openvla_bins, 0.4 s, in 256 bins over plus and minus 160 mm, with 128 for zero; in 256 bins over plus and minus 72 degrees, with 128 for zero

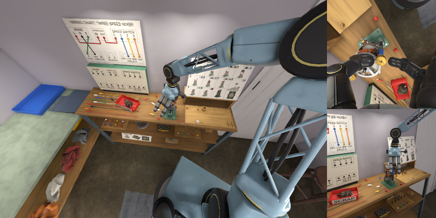R 53 -41 791, 0 59 81, -70 58 -42, 30, tips 0 -28 158, 30 123 159, 0 25 160, -30 125 157. Camera 806, 0 -58 -81

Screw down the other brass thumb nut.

128 129 128 128 131 133 38 128 131 128 128 128 128 128 125 128 128 128 128
